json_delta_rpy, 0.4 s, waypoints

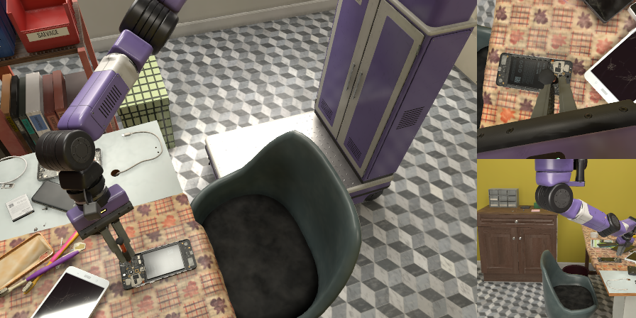R 749 581 59, -14 38 -92, 94 35 0, 10. Camera 649 1000 826, -21 -59 -78, -95 32 1

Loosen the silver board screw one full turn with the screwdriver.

{"arm": {"position": {"x": -4.1, "y": -0.5, "z": 4.9}, "rotation": {"roll": -0.2, "pitch": 0.0, "yaw": -18.9}, "grip": 0.00}}
